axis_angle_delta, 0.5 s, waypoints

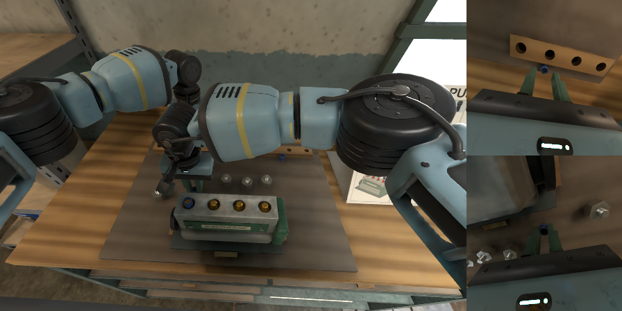R 463 122 36, 0 0 -100, 0 100 0, 16. L 656 152 60, 0 -1 -100, -1 100 -1, 31. Base. Head 3 48. Camera 195 4 473, 67 4 -74, 6 -100 0

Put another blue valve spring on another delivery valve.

right position: -0.4 -0.5 4.1; rotation: -0.73 -0.05 0.68 0.2; gripper: 0.0
left position: 0.0 0.0 0.0
